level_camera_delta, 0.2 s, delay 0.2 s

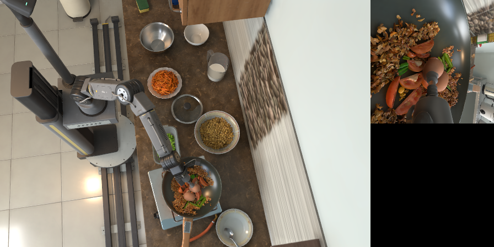R 58 1508 202, 52 71 -47, 40 -69 -60, 0. Base. Camera 1662, 1 95 32, 100 -2 0

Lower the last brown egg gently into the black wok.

R500503500500500500500 B500500500
